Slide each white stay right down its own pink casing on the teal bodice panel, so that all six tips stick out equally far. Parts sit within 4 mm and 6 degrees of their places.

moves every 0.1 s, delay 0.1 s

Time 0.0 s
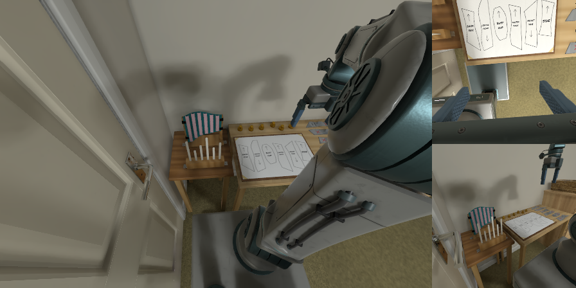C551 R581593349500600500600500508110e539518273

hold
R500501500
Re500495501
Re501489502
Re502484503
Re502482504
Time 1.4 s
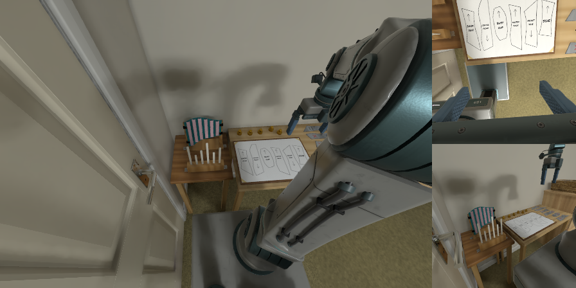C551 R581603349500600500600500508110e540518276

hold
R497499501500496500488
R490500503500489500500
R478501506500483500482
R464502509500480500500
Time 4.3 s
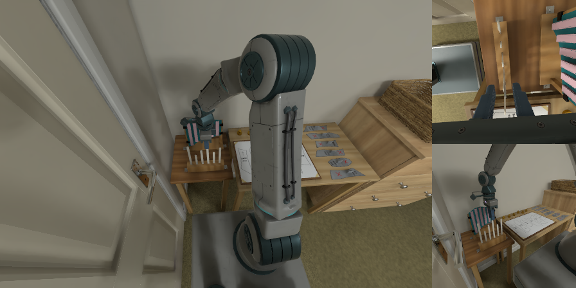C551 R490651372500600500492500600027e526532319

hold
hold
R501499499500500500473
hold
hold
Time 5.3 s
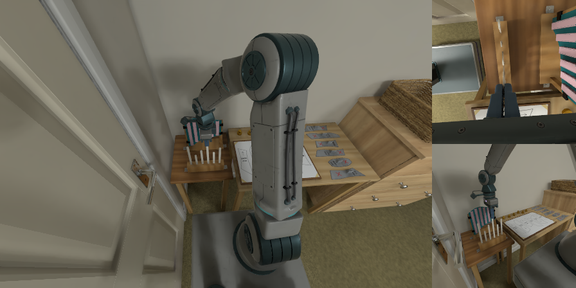C551 R491648372500600500492500600002e527531318

R500462500
R499454505
R497450510
R493449517
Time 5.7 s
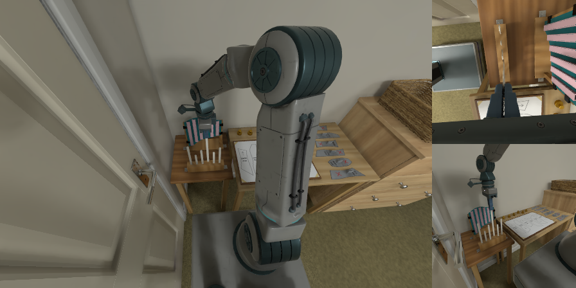C551 R491633373500600500492500600002e529527310

R488451523
R484453527
R480456529
R476458530
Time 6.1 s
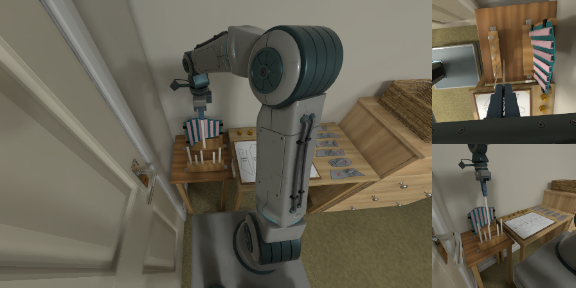C551 R485613382500600500492500600002e528527309

R473460531
R470463533
R469467534
R468474536
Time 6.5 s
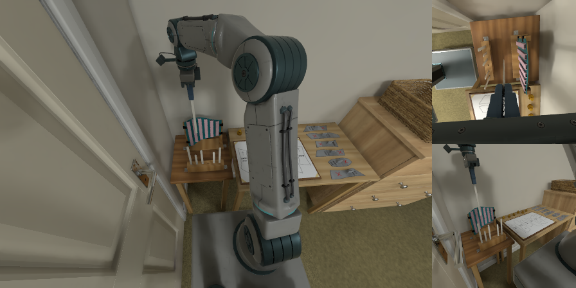C551 R475597394500600500492500600002e523532319

R470482536
R478494531
R487503523
R495505512
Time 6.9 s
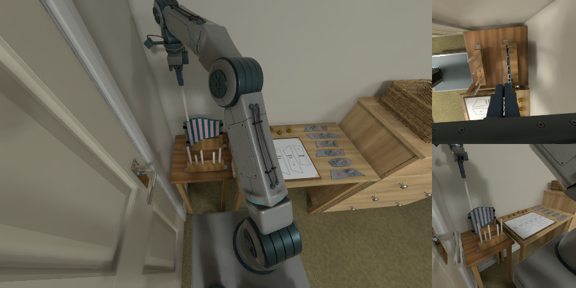C551 R465590407500600499492501600002e512546333

hold
hold
R501500500
hold
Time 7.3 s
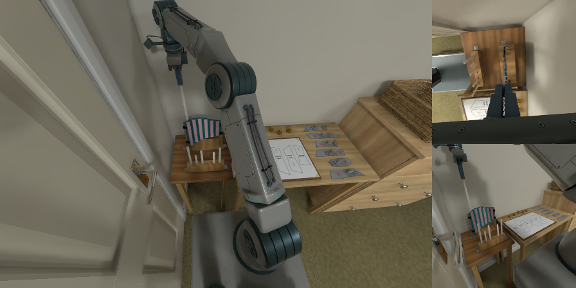C551 R464591409500600500492500600002e510550336

hold
R500503501
R500506502
R500510502
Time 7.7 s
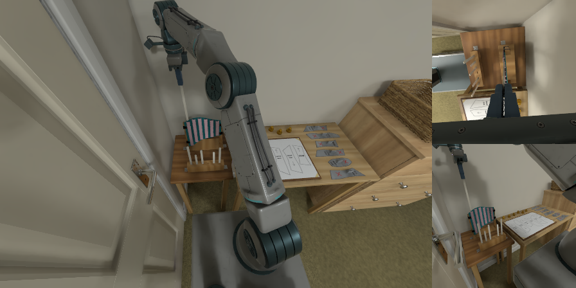C551 R464592410500600500492500600002e510550337

R500513500
R500522500
R500531500
R500542500
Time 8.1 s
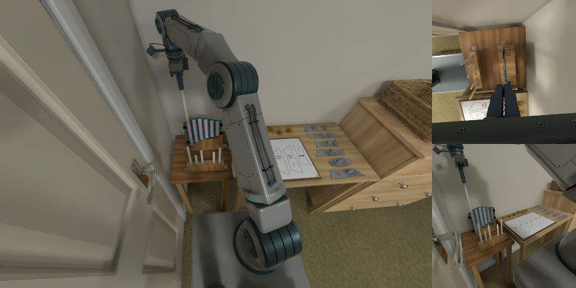C551 R464597410500600500492500600002e511549336

R500549500
R500553500
R500553501
R500553500
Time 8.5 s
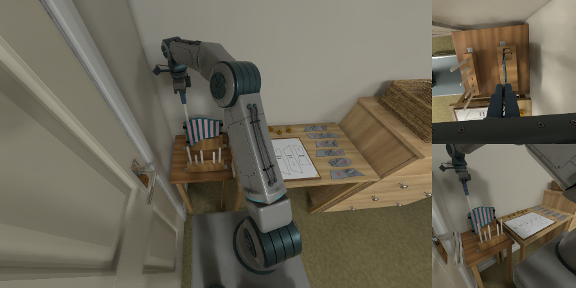C551 R464619410500600500492500600002e513549337

R501552500
R501546500
R500538500
R500525500
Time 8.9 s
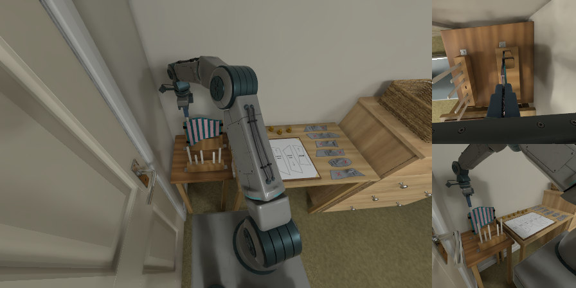C551 R464638410500600500492500600002e512553341

R500514500
R500505500
R500501499500500500520
hold
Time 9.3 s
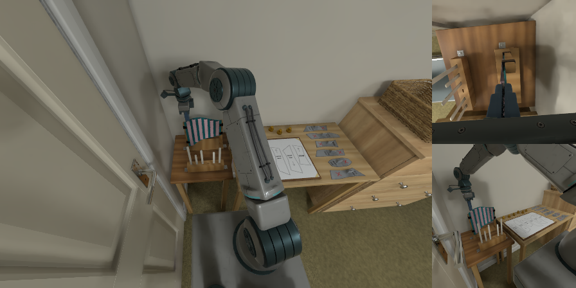C551 R464644410500600500492500600002e512556343

R500501500
hold
hold
R500500500
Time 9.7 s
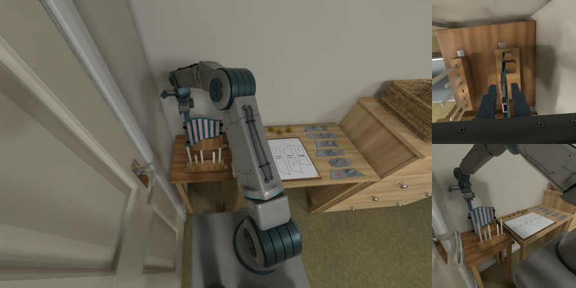C551 R464644410500600500492500600022e512556342

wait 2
R500492500
R500485497
R501479485
R503480470
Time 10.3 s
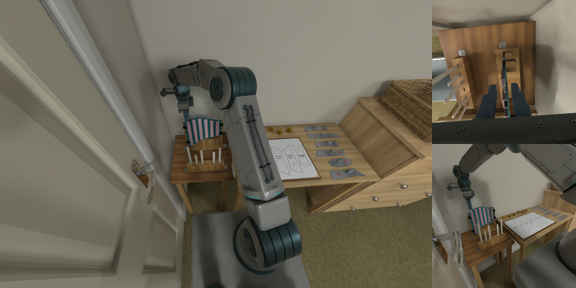C551 R464640409500600500492500600022e512555342

R504487456
R505497448
R504505446
R504509446
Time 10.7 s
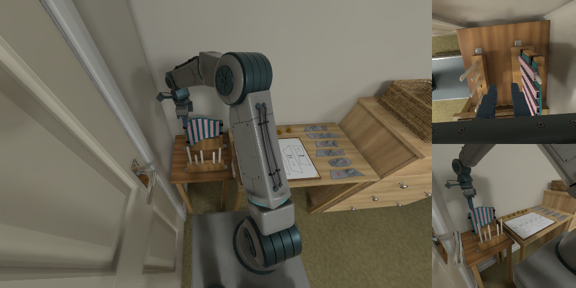C551 R465636394500600500492500600022e515543331

R504516449
R504523454
R503530470
R501533485
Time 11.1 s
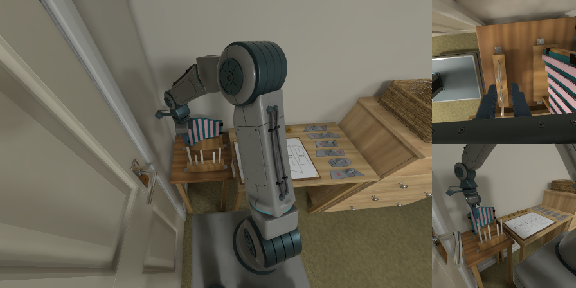C551 R467644372500600500492500600022e517535321

R500530496
R500522499
R500511500
hold
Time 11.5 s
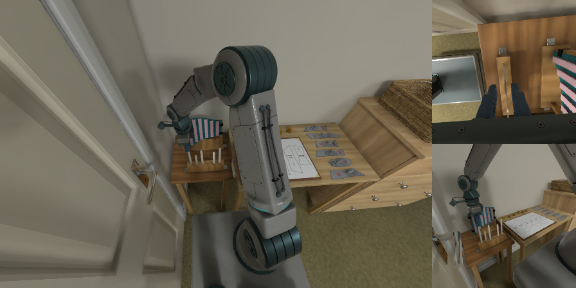C551 R467655370500600500492500600022e515537324

hold
hold
R500499500500500500478
hold
R500500500
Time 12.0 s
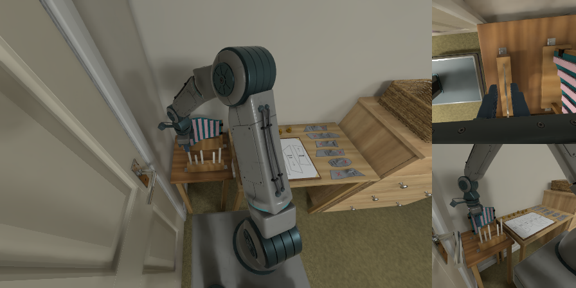C551 R467655370500600500492500600005e514538324

hold
R501496500
R501488500
R500477500
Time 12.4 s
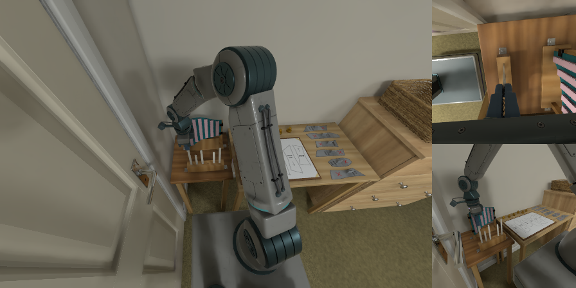C551 R467654370500600500492500600002e515538324

R500467500
R500458503
R500453506
R500450512
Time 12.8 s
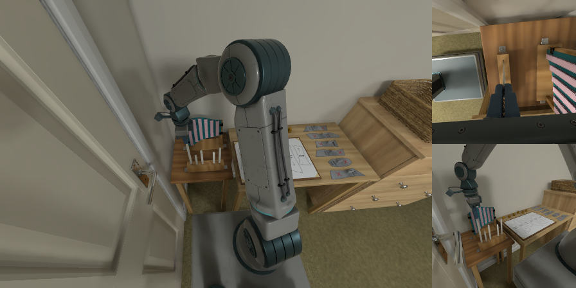C551 R467640370500600500492500600002e518533319

R501450518
R502450524
R503452528
R503453531
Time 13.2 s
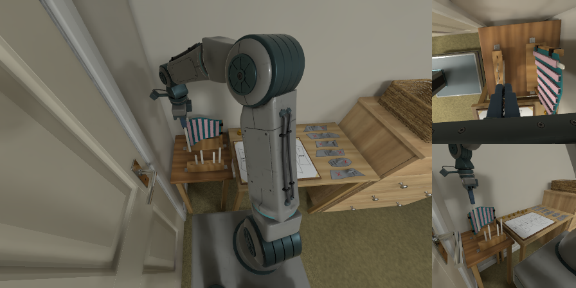C551 R467620378500600500492500600002e520530315

R504455533
R506457536
R507460538
R507465541
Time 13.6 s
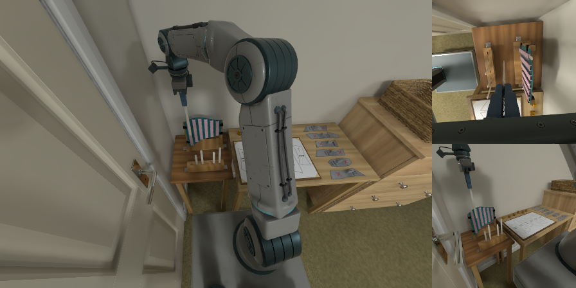C551 R469601392500600500492500600002e520533320

R507472543
R506484539
R503497530
R500504518
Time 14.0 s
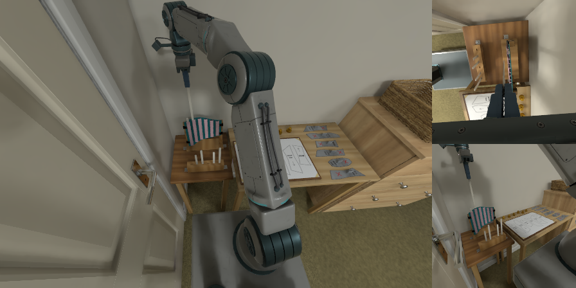C551 R472591407500600499492500600002e517542331

hold
R500501502
hold
hold
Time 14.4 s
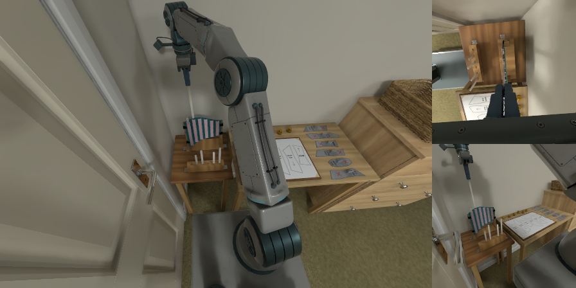C551 R472593410500600500492500600002e515546335

R500502501
R500504501
R500509501
R500513500
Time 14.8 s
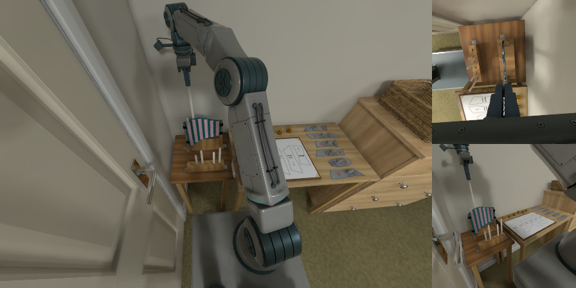C551 R472594411500600500492500600002e515546335

R501521499
R500528500
R500538500
R500544501
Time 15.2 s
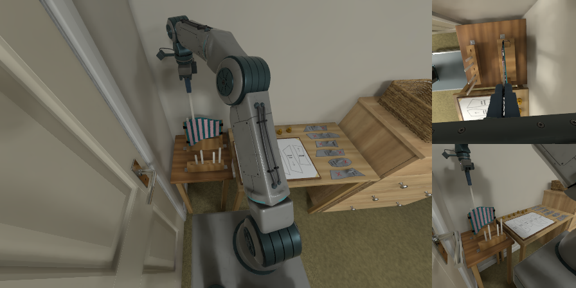C551 R471603411500600500492500600002e516546335

R501548500
R501548500
R500548500
R500547500
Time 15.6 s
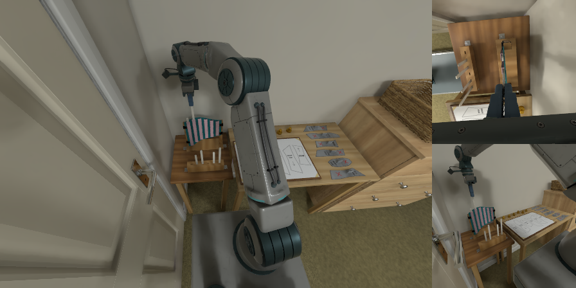C551 R472622411500600500492500600002e517547337

R500542500
R500535500e502509509
R500522500
R500513500
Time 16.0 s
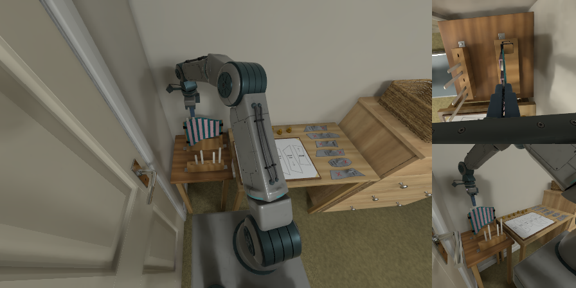C551 R472638411500600500492500600002e517551340

hold
R500502500500500500520
hold
hold
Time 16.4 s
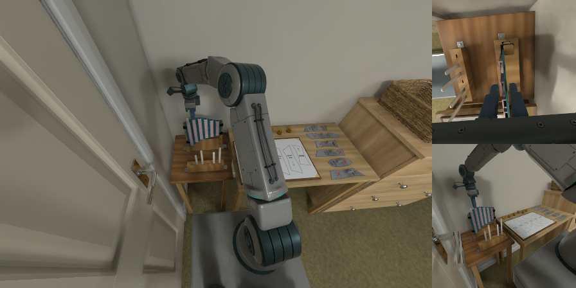C551 R472641411500600500492500600022e517552341

hold
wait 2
R500491500
R502484497
R507480485
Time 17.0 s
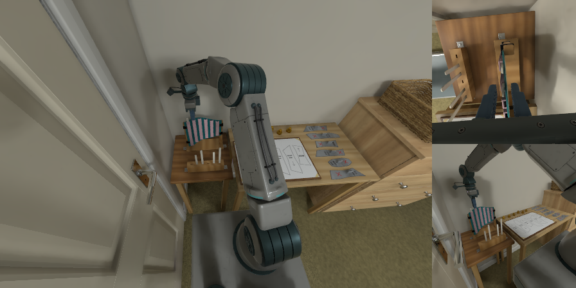C551 R472641411500600500492500600022e517552341

R515483471
R524491460
R531501457
R537509457
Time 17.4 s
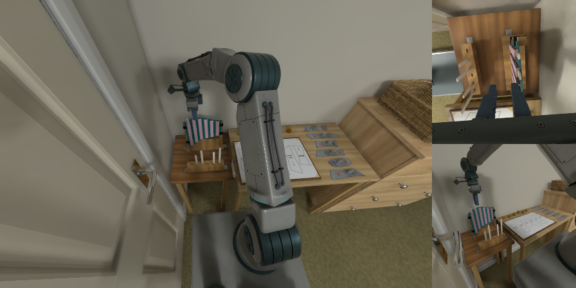C551 R477633401500600500492500600022e522542333

R538512460
R540515462
R540519465
R539525468
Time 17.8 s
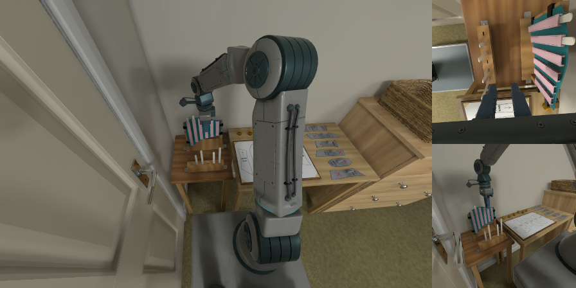C551 R492638385500600500492500600022e530532321

R535530473
R525535482
R515536491
R506531497
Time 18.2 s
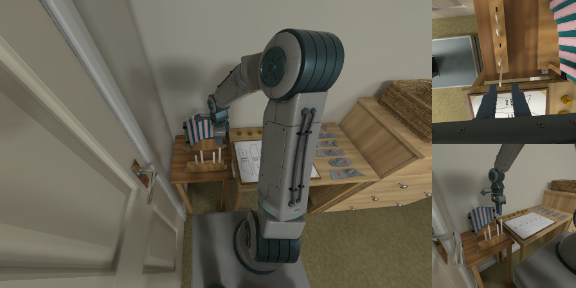C551 R505650374500600500492500600022e534530317

R502523500
R500512500
R499504500
hold
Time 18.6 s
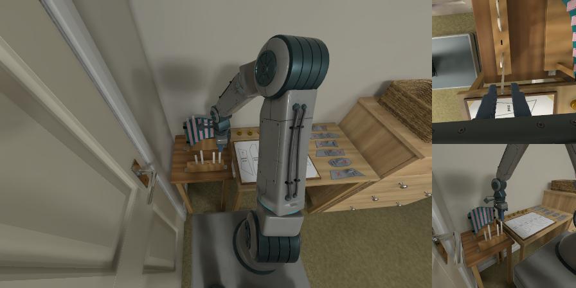C551 R507659373500600500492500600022e534534323

hold
hold
R500500500500500500478
hold
hold
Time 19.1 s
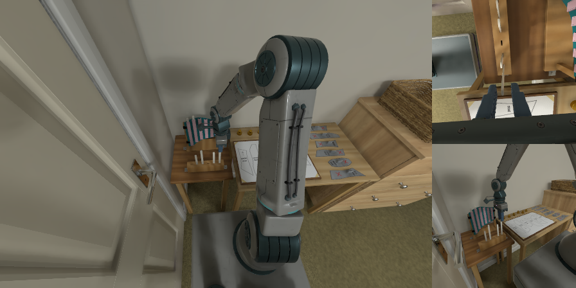C551 R507659373500600500492500600022e534534323

hold
R500495500
R500487500
R500475500
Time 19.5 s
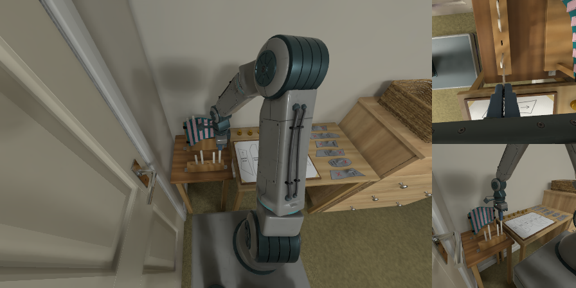C551 R507658373500600500492500600002e534533322

R500464500
R500455503
R498450507
R495447514
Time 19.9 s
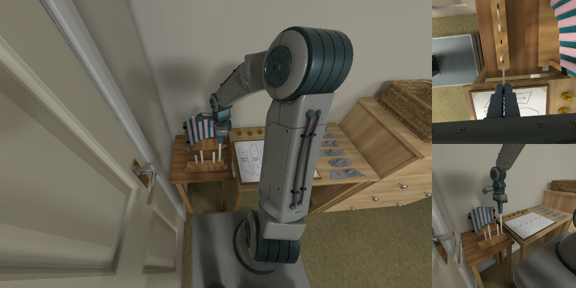C551 R507643374500600500492500600002e535528314

R491447520
R486449525
R482451528
R478454530
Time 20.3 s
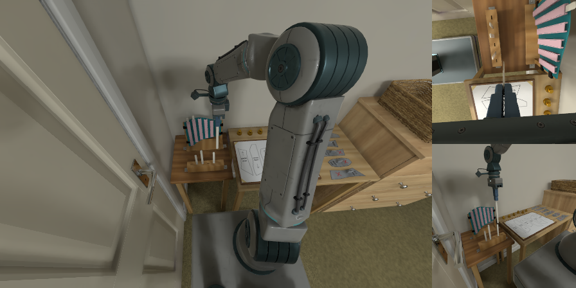C551 R503622382500600500492500600002e535526309

R475456530
R472459532
R470461533
R468467535
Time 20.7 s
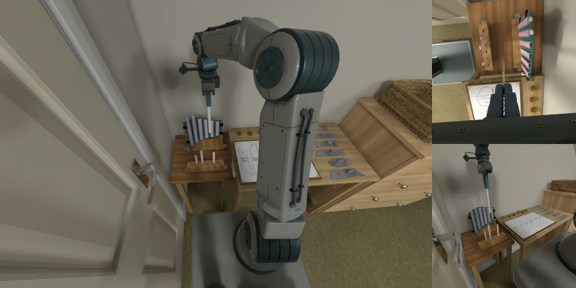C551 R493604394500600500492500600002e532529316

R467474537
R473485535
R482498529
R492505519
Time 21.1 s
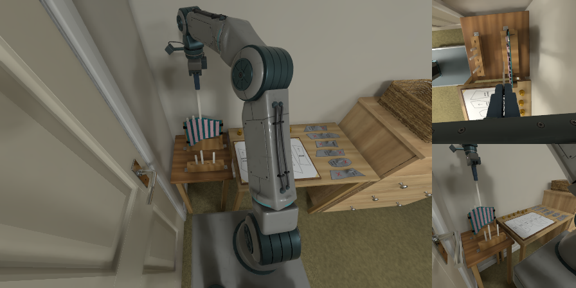C551 R481595408500600499492501600002e524539329

hold
hold
hold
R500500500
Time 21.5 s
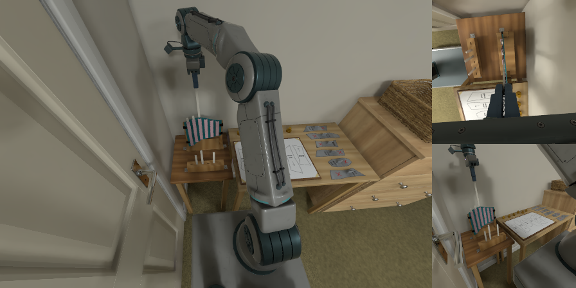C551 R480596411500600500492500600002e521544334

hold
R500502500
R500504499
R500508500
R501513500
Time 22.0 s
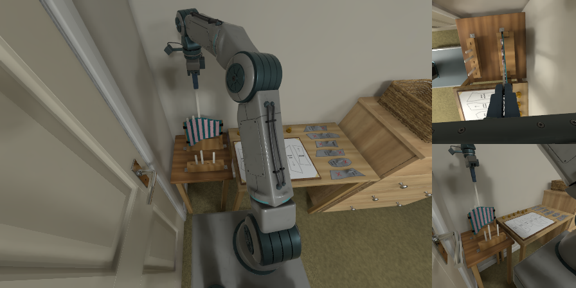C551 R480597411500600500492500600002e522544334

R501523500
R500533500
R500544500
R500552500
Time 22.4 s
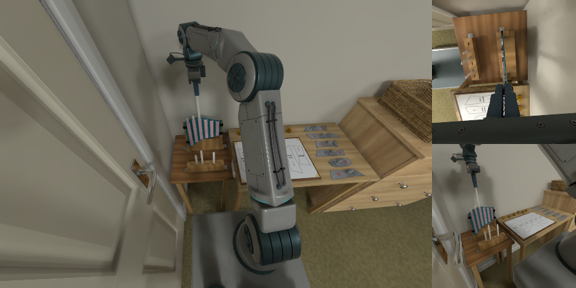C551 R480607411500600500492500600002e522544334

R501556500
R500555500
R500548500
R500540500
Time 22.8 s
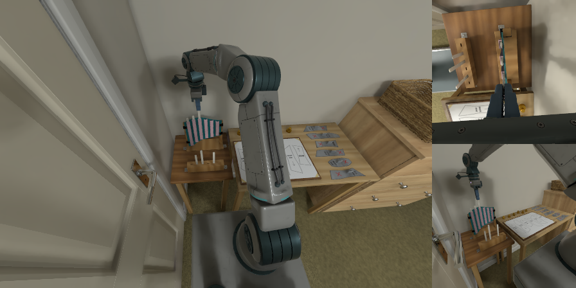C551 R480629411500600500492500600002e523547338

R500526500
R500514500
R500505500
R501502500500500500520
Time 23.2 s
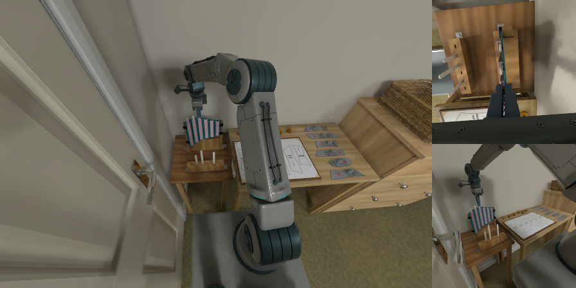C551 R480639411500600500492500600002e522550340

hold
hold
R500499500
hold
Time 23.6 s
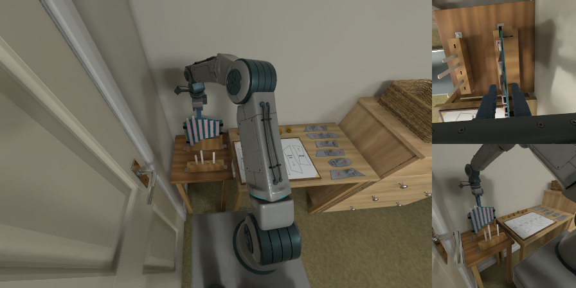C551 R480640411500600500492500600022e522550341

hold
hold
R500491500
R500483497
R501480481
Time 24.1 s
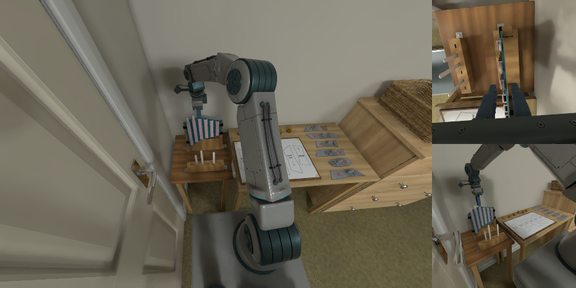C551 R480637411500600500492500600022e522550340

R503487462
R504498449
R505510445
R504521446
